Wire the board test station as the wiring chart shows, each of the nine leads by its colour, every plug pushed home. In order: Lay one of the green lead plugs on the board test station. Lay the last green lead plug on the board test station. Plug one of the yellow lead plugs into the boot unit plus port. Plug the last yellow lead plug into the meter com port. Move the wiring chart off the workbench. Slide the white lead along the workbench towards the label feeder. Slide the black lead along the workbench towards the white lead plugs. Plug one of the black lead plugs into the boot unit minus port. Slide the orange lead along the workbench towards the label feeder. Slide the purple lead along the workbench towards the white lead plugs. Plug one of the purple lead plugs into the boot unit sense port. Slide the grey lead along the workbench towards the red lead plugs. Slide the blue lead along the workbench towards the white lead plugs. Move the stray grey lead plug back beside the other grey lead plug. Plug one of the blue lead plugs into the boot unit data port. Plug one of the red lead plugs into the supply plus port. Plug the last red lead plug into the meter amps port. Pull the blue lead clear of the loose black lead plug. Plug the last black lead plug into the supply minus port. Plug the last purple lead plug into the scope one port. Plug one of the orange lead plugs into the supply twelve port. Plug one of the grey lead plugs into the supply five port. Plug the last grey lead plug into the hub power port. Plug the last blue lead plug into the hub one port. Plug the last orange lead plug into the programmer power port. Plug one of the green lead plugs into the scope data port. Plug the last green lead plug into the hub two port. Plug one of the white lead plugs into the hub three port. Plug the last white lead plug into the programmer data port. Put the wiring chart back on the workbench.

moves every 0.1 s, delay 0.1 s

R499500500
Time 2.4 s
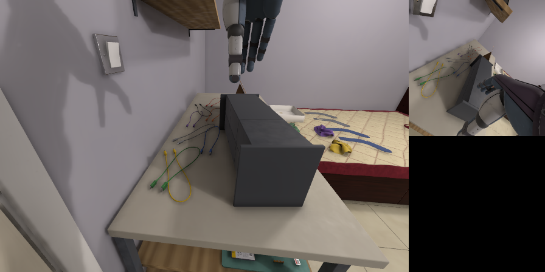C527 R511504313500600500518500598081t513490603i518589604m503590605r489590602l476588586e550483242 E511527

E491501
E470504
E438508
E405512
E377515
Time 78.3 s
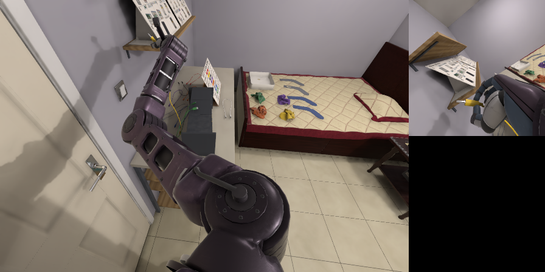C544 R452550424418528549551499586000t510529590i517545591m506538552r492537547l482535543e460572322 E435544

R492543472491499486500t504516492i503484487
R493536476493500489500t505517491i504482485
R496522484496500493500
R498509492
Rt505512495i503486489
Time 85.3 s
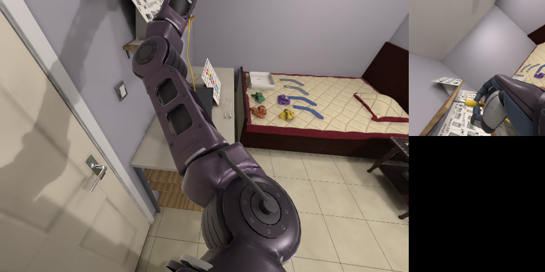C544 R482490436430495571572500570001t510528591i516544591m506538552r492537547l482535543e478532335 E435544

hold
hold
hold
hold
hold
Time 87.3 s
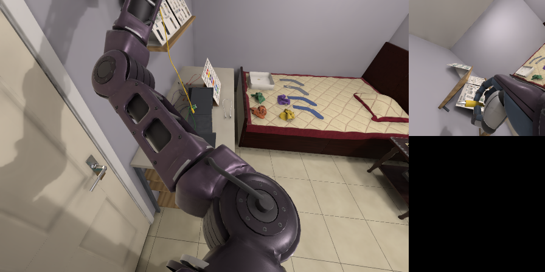C544 R451490417418501557557500582000t508529590i519544590m506538552r492537547l482535543e459536322 E435544

R464499476499494498500
R477499484499496499500
R491499492i500493496
R500499497500499500500
Rt504508497i501492495
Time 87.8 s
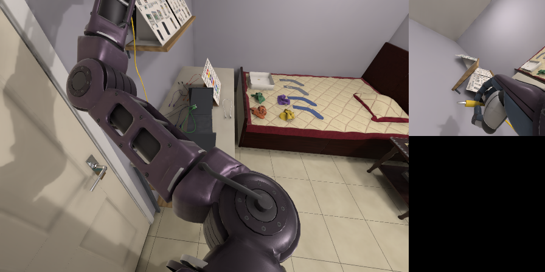C544 R439491410414503551551500586000t508529590i516545591m506538552r492537547l482535543e455536318 E435544

hold
hold
hold
hold
hold
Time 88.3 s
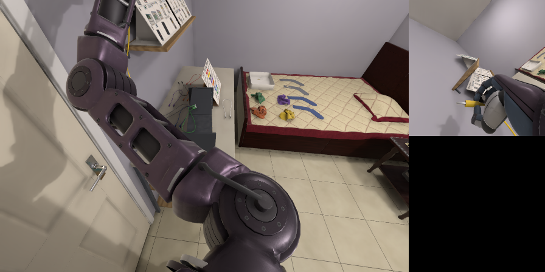C544 R439491409414504551551500586000t509529590i517544591m506538552r492537547l482535543e455536318 E435544

hold
hold
hold
hold
hold
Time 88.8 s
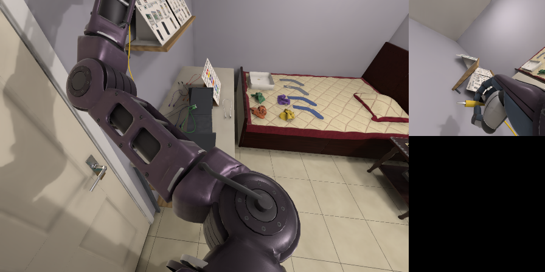C544 R439491409414503551551500586000t509529590i517544591m506538552r492537547l482535543e455536318 E435544

hold
hold
hold
hold
hold
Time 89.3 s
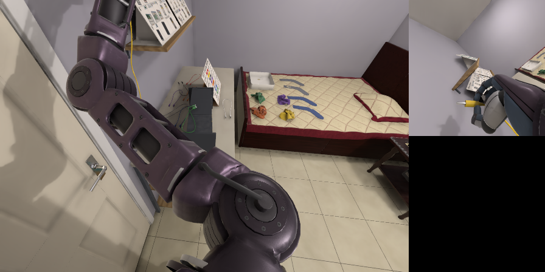C544 R439491409414503551551500586000t509529590i517544591m506538552r492537547l482535543e455536318 E435544

hold
hold
hold
hold
hold
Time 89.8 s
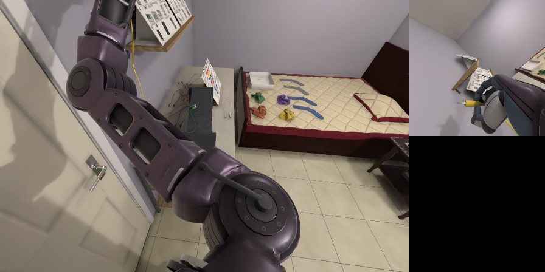C544 R439491409414503551551500586000t509529590i517544591m506538552r492537547l482535543e455536318 E435544

hold
hold
hold
hold
hold
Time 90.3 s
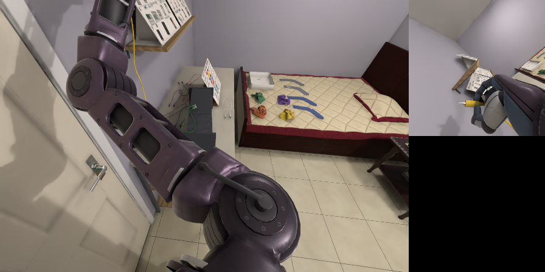C544 R439491409414503551551500586000t509529590i517544591m506538552r492537547l482535543e455536318 E435544

hold
hold
hold
hold
hold
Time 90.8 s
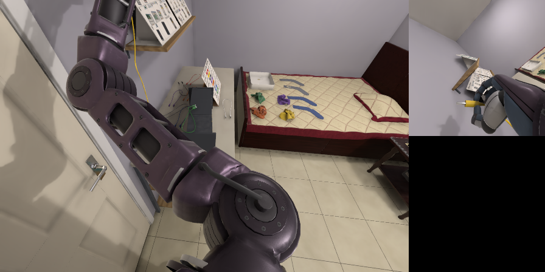C544 R439491409414503551551500586000t509529590i517545591m506538552r492537547l482535543e455536318 E435544

hold
hold
hold
hold
hold
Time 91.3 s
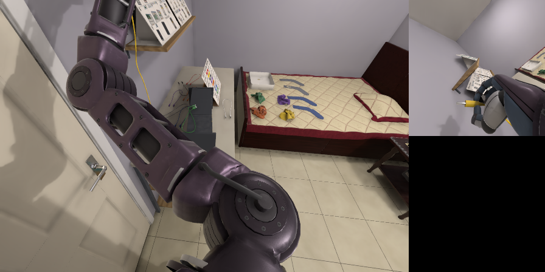C544 R439491409414503551551500586000t509529590i517545591m506538552r492537547l482535543e455536318 E435544

hold
hold
hold
hold
hold
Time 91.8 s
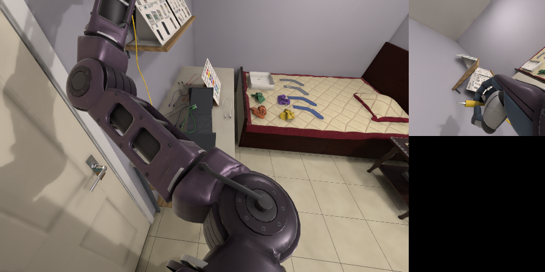C544 R439491409414503551551500586000t509529590i517545591m506538552r492537547l482535543e455536318 E435544

hold
hold
hold
hold
Rt504507497i500492494
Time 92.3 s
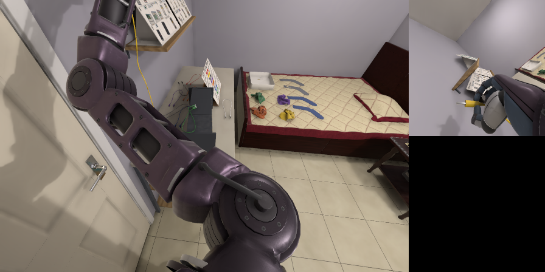C544 R439491409414503551551500586000t509529590i517545591m506538552r492537547l482535543e455536318 E435544

hold
hold
hold
hold
hold
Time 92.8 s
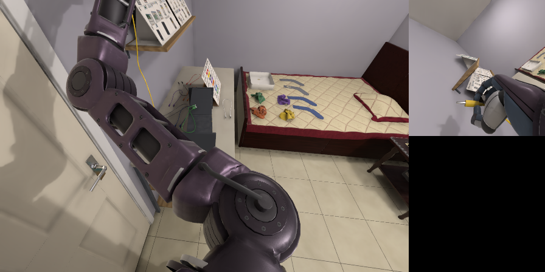C544 R439491409414503551551500586000t509528590i517544591m506538552r492537547l482535543e455536318 E435544

hold
hold
hold
hold
hold
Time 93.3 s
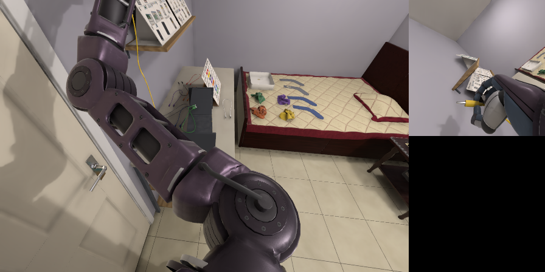C544 R439491409414503551551500586000t509528590i517544591m506538552r492537547l482535543e455536318 E435544

hold
hold
hold
hold
R503518498499500498500
R505537499498499495500
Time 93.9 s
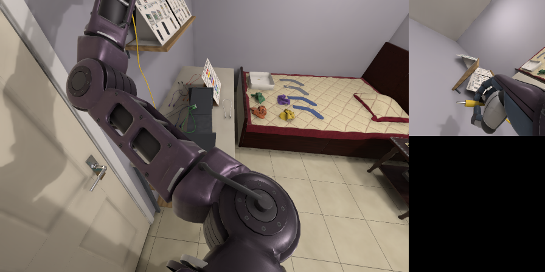C544 R439491409414504551551500586000t509528590i517544591m506538552r492537547l482535543e455536318 E435544

R506551499496499493500
R506552499496498493500t504509497i501490493
R506552499495498492500i501491493e497530499
R507551499496498492500t504511496i501489491
R507551498495498491500t504513495i503486489
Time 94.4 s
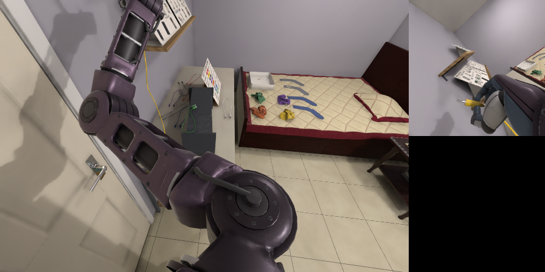C544 R442516410414517548548500587001t510528590i516545591m506538552r492537547l482535543e453550317 E435544

R507551499495498491500t504512495i503487489
R507551499495498490500t503508497i501491493
R507551499495498491500
R507551499495498491500i501492494
R506552499495498491500
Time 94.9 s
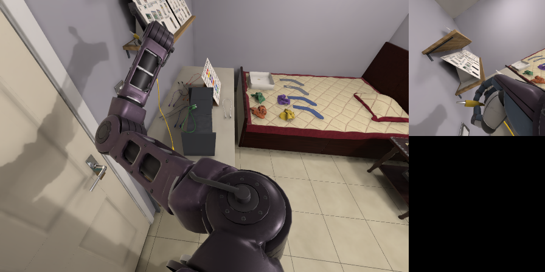C544 R445542410416533543546500589000t509528590i518544591m506538552r492537547l482535543e453565317 E435544

R506552499496499492500
R507550499497499492500
R506545498497499493500
R505537498497499495500
R503522498498499497500
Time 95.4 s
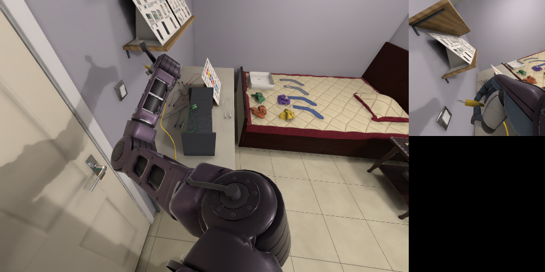C544 R448567410421547539544500590001t509528590i516545591m506538552r492537547l482535543e457580315 E435544

R501509498
hold
hold
hold
hold
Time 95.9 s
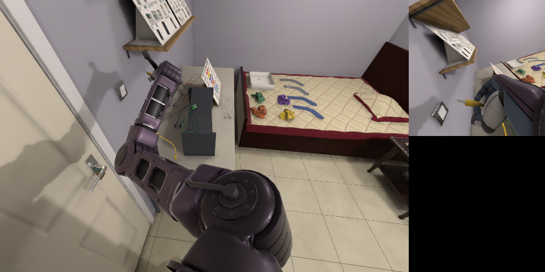C544 R448571410421549537543500590001t509528590i516545591m506538552r492537547l482535543e458583314 E435544

hold
hold
hold
hold
hold
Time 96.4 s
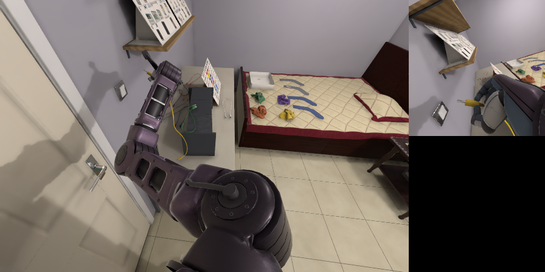C544 R448571410421549537543500590001t509528590i516545591m506538552r492537547l482535543e458583314 E435544

hold
hold
hold
hold
hold
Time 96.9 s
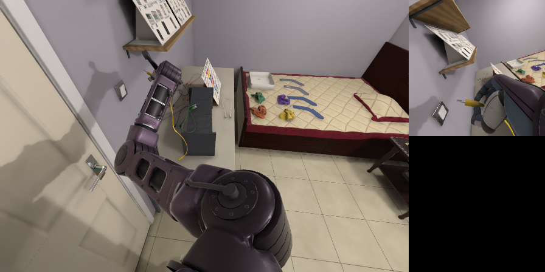C544 R448571410421549537543500590001t509528590i516545591m506538552r492537547l482535543e458583314 E435544

hold
hold
hold
hold
hold
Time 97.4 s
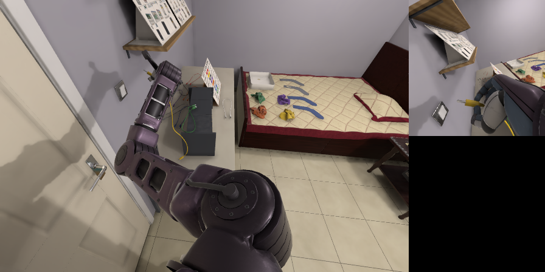C544 R448571410421549537543500590001t509528590i516545591m506538552r492537547l482535543e458583314 E435544

hold
hold
hold
hold
hold
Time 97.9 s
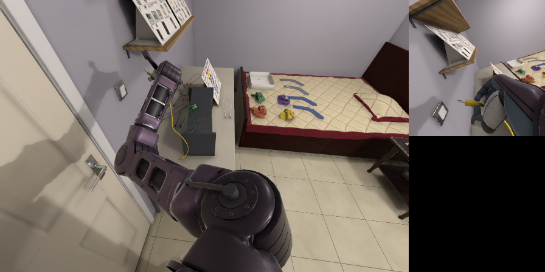C544 R448571410421549537543500590001t509528590i516545591m506538552r492537547l482535543e458583314 E435544

hold
hold
hold
hold
hold
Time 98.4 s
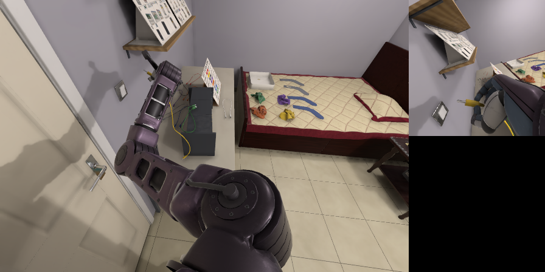C544 R448571410421549537543500590001t509528590i516545591m506538552r492537547l482535543e458583314 E435544

hold
hold
hold
hold
hold
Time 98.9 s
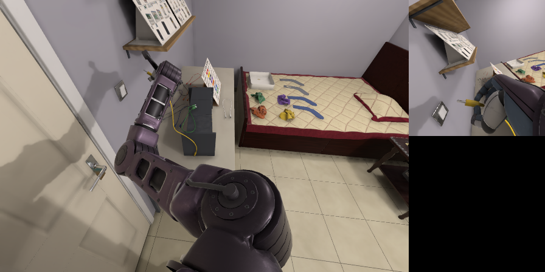C544 R448571410421549537543500590001t509528590i516545591m506538552r492537547l482535543e458583314 E435544

hold
hold
hold
hold
hold
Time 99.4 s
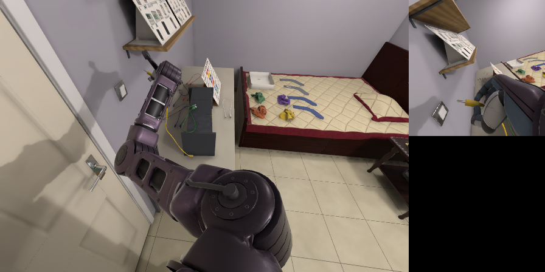C544 R448571410421549537543500590001t509528590i516545591m506538552r492537547l482535543e458583314 E435544

hold
hold
hold
hold
hold
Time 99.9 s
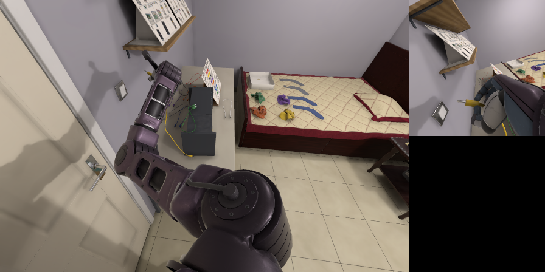C544 R448571410421549537543500590001t509528590i516545591m506538552r492537547l482535543e458583314 E435544

hold
hold
R501498500
R502499502498500500500e507500507
R503499505495499500500e515504513
R503501506492499500500e524508520
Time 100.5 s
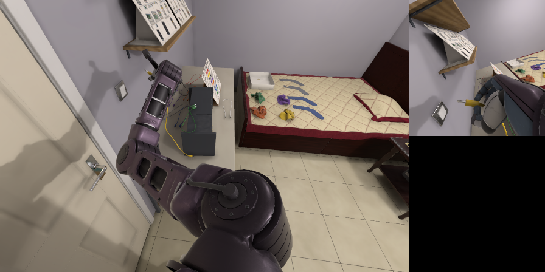C544 R448571412421550536543503590001t509528590i516545591m506538552r492537547l482535543e460583317 E435544

R501505507489497500500i502491494e533510525
R499509506488496499500t503510496i502489492e542512528
R499509504489496499500t504512495i503487490e551514528
R500507501493497499500t504514493i503485488e559514527
R499509498493497499500t505516492i503484487e565509525
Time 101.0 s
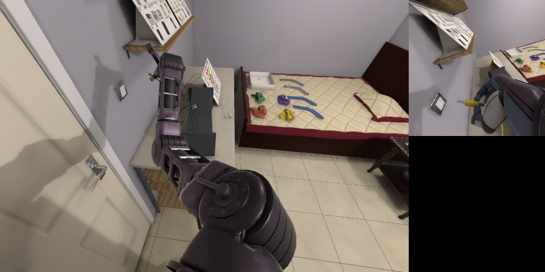C544 R448575414421556524539517591000t509528590i516545591m506538552r492537547l482535543e475588326 E435544

R496521495489495499500t505517491i503483486e567500525
R496548491480493498500e562494520
R505589482470495496500e551504508
R519605476469500495500t507516493i503484486e545514497
R528593476475505496500e544515493
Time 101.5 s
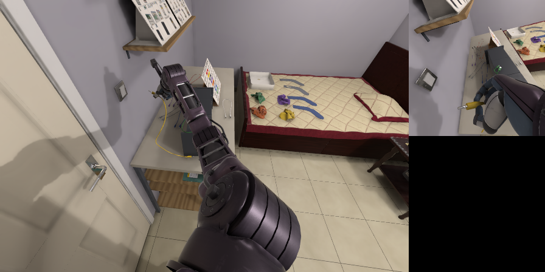C544 R448600409423563500535542584000t506530588i517543591m506538552r492537547l482535543e504590336 E435544

R532568480483507498500e544507495
R532551483487508499500e540501496
R531541485490508499500e535499496
R527532488492508499500t509515494e528497496
R522524491494506500500t509510497i502488490e522497497
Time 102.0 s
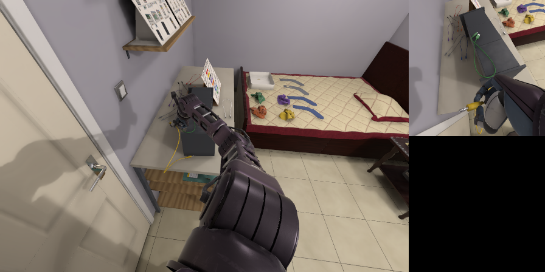C544 R464632400424564493547562563000t505531588i517543591m506538552r492537547l482535543e527594333 E435544

R517517493496505500500t508505500i501493494e516497498
R511511495497503500500e510498499
R505504497
Rt506507498
R500499498500500499500
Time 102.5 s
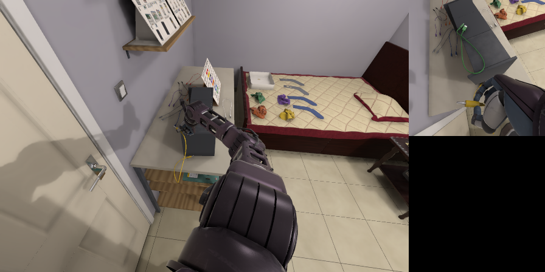C544 R469637399423564494549565558001t509528591i517544591m506538552r492537547l482535543e532593332 E435544

hold
hold
hold
hold
R499500500
